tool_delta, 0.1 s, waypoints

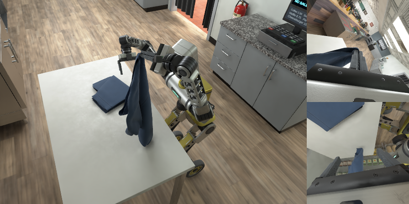R -127 891 1151, 19 77 -61, 91 11 41, 110. L -24 500 764, -78 17 60, 36 -67 65, 2. Base. Camera 1937, 2 72 70, 100 -3 0

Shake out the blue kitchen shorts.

R500500499 L496504499496496509498 B500500500
